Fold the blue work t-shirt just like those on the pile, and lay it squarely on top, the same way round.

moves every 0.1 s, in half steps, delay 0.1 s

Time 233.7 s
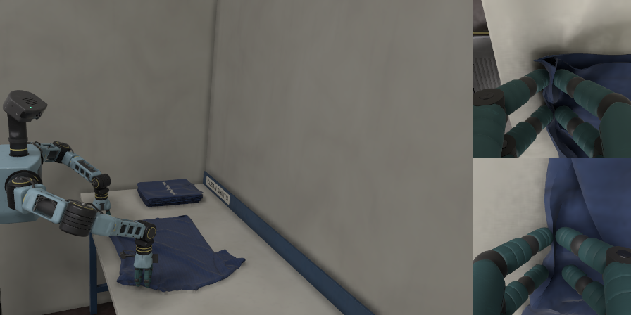C516 R431733602500600500498500600001t518494632i519511632m481517631r481489631e390644547 L355732721500600500593500537001t519508632i519491633m481494633r481510633e290656757

Rt500509495i500488494m500491497r500510496 Lt500481492i500524487m500524486r500477487
Rt500513493i500481491m500483494r500517493
Rt500516491i500478488m500482492r500518491
Rt500515492i500478489m500486494
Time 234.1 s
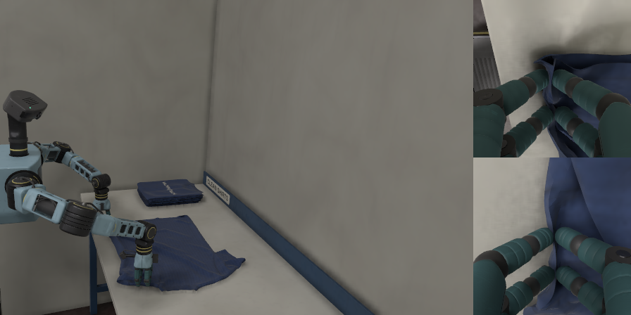C516 R431733602500600500498500600000t518495632i519510632m481511629r481495629e390644547 L355733721500600500593500537000t519507632i519491633m481495633r481510632e290656757

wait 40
R499498498 L497500499
R499494496 L498496501
R499490496 L498494501
R499488496 L498492501
R499488496 L497490499
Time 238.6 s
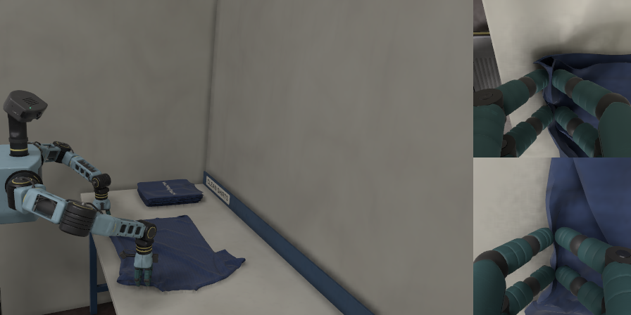C516 R431732602500600500498500600000t518495632i519510632m481511629r481495629e390644546 L355732721500600500593500537000t519506633i519491633m481495633r481510632e290656757

R500490494 L497490499t500483491
R501492491
R501496487
R500498485
